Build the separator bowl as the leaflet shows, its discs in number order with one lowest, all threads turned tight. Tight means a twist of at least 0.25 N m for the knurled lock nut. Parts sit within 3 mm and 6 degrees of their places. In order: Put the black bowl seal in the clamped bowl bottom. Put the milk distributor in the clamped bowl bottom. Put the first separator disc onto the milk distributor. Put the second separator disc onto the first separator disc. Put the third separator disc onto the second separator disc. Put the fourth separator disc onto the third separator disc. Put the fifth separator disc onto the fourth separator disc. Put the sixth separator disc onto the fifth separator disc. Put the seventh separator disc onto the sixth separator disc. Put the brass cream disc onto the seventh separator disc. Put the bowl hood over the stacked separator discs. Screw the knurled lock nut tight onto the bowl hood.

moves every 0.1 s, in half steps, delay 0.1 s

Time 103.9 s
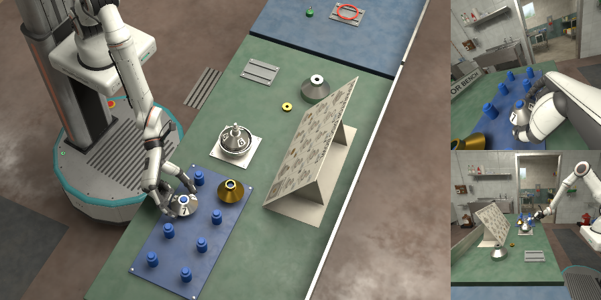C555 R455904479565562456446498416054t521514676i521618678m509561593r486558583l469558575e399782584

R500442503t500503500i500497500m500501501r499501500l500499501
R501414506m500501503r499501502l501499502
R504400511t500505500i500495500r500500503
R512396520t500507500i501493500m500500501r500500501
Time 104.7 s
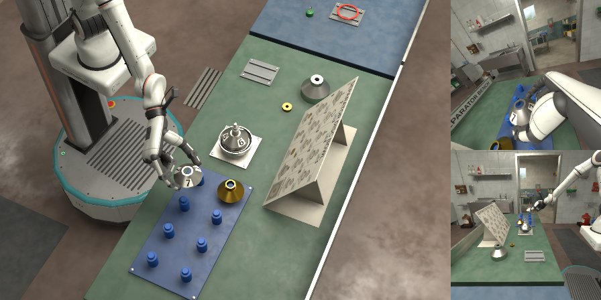C555 R462871490565562456445498416055t521514677i521618678m509563592r486559582l469558574e388767609

R561490585m500500499
R562500586t500506500
R562500586t501506500
R561500588t501507500
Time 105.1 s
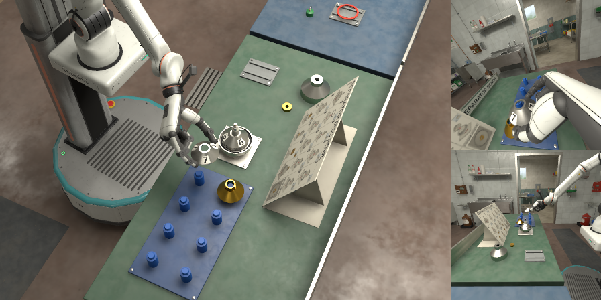C555 R475869509566561456445498416055t521514677i521618678m509563591r486560582l469559574e389766616

R560502589t501508500i501492500r499501499
R561502588500496500500m500500499
R562502586
R554512577r500501499l500500499
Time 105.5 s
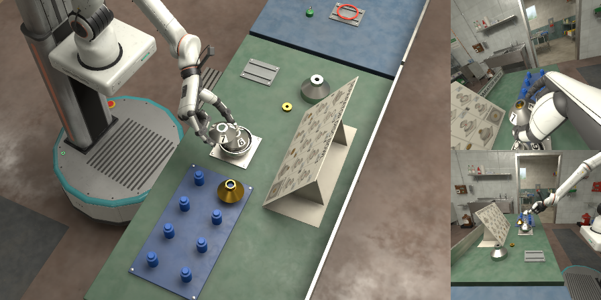C555 R488869528566561456446498416055t521514677i521618678m509563591r485560581l469559574e392766621

R545528566
R527556541m500501499r500501499
R512578520l501501499
R504572505
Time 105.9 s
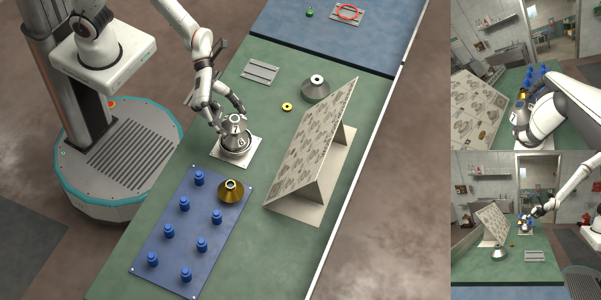C555 R495880538566562456446498416055t521514677i521618678m509564590r486561580l469559573e402769620

R499552502r500500499
R494526501
R496508499
R497498500
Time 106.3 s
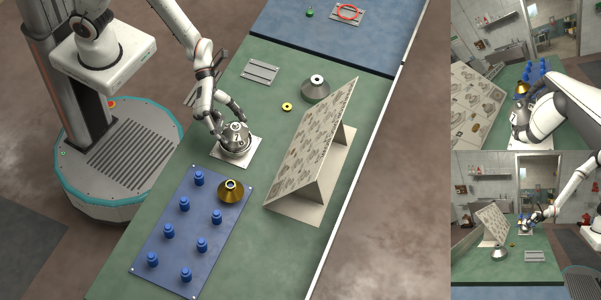C555 R495888538566561457447498415055t521514677i521618678m509564590r486561579l469560572e407772618

R497498500502500501500
hold
hold
hold
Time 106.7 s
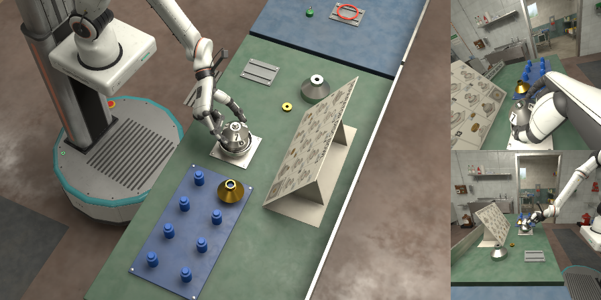C555 R495888538566562457447498415055t521514677i521618678m509564590r486561579l469560572e407772618

hold
hold
R498498499
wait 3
R497518500
R496534502500500497500
R497538500
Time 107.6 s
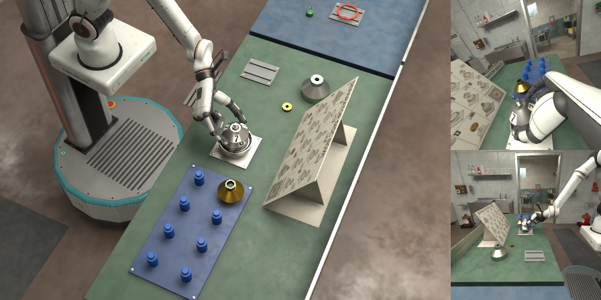C555 R495892538566561457447499415055t521514677i521618678m509564590r486561579l469560572e410773617

R497528500
R497514500
hold
hold
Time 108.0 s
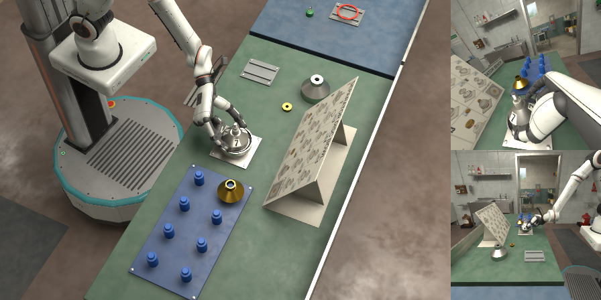C555 R495896538567561457447498415055t521514677i522618678m509564590r486561579l469560572e413775616

Rt501506500i500494500
R497496500t500502500i500498500
Rt500499500i500501500
R497492500t500499500i500501500
R492472504t500498500i500502500
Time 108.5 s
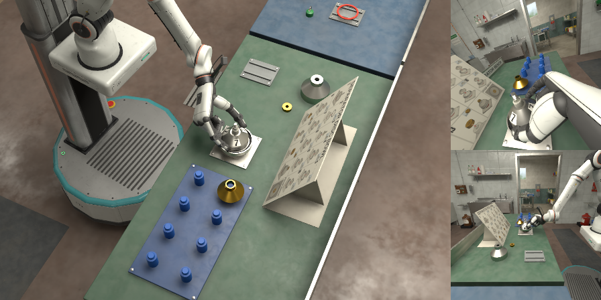C555 R495895538567561457447499415057t522513677i521619678m509564590r486561579l469560572e412775616

R484446511500502500500t500497500i500502500
R477418513500506500500t500495500i500505500m500499502r500499502l500499502
R475404509500512500500t500496500m500499508
R479410488500518500500t500498500m500497511r500497508l501497507
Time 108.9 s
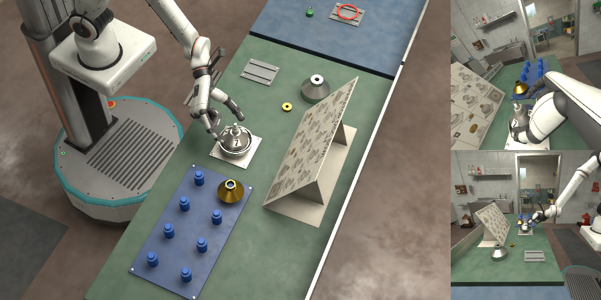C555 R491882539565561455444499417062t521509677i521623678m509563591r486560581l469559573e400768622

R483428467500520500500m500498510r500498506l501498504
R489458459500516500500m500500507l501498508
R495480458500512500500m500501504r500500503
R496492446498514499500m500501503l501499505
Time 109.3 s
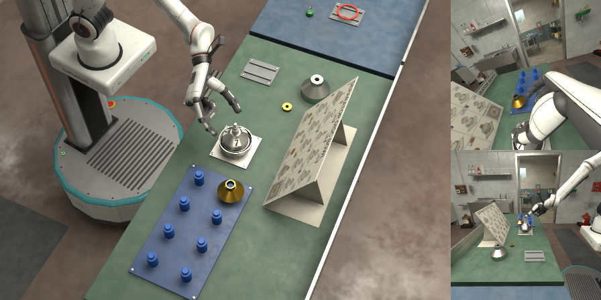C555 R488869533559561448434499425063t521508677i521624678m509562603r486558587l469556581e397767622

R493498431500518497500r500500503
R494514417500522497500r500500503l501500502
R493532411498526499500r500500503
R495554415500526500500r500500503
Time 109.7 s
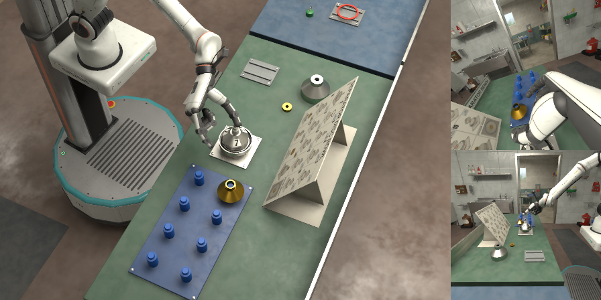C555 R487871516552561440424500435064t521508677i521624678m509562605r486558591l470555584e407772613

R494566429500522500500r500499502
R494560452498514499500
R495544474
R496522489
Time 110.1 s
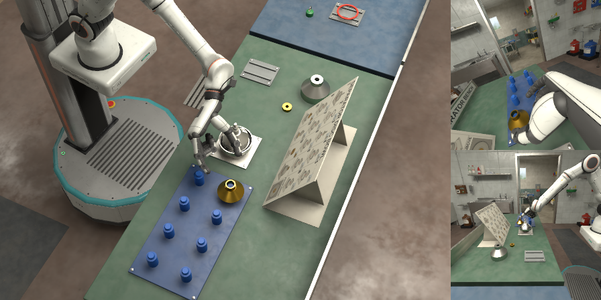C555 R486884502543561433416500446064t521508677i521624678m509562605r486557594l470555585e417781605

hold
hold
hold
R509512485t500502500i500498500
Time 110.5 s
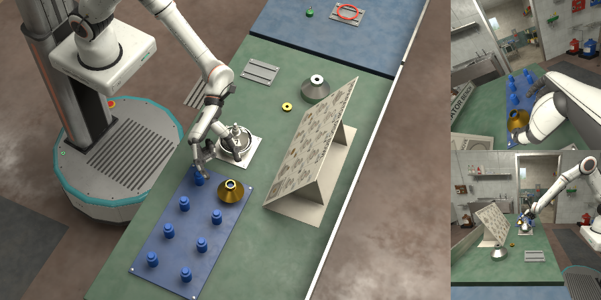C555 R485886501543561433416500446064t521508677i521624678m509562605r486557594l470555585e418782604

R520528468t500508500i500492500
R521536460t500512500i500489500
R520530465499500502500t500511500i500489500
R514522473t500510500i500488500
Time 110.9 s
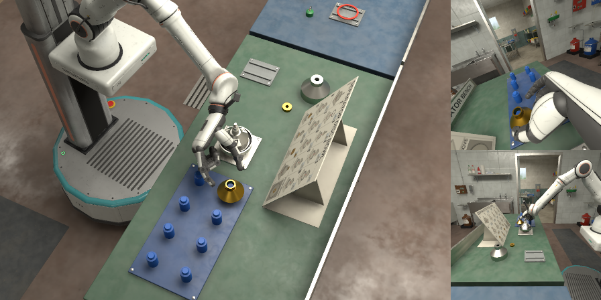C555 R489892495543561433416500446050t521517677i521615678m509562605r486557594l470555585e423789598

R510516480500500500500t500509500i500489500
R505506491t500509500i500494500
Rt500502499i500496499
R499498502t501513498i502483497m500500497r500501497l500500497
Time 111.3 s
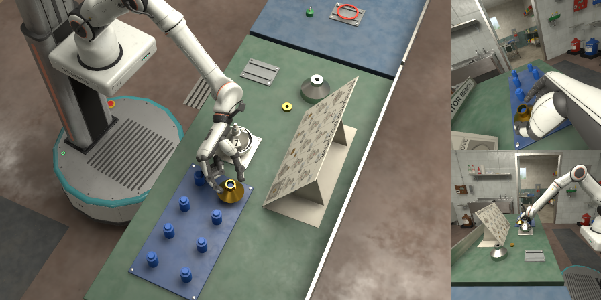C555 R492895491542561433416499446033t522528677i521604678m509562605r486557594l470555585e425792596

Rt500502500i500499500m499500500r499500500l500500499
Rt500509499i500492499m500500499r500500499l500500499
Rt499496501i499508501m500500502r500500502l500500502
Rt499502501i499498501
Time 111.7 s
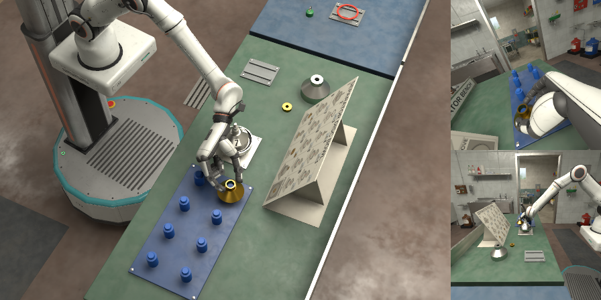C555 R492896491542561433416499446022t522536676i522596677m509562604r486557593l470555584e425792596

Rt499502501
Rt500505500
Rt500506500i500494500
Rt500505500i500493500
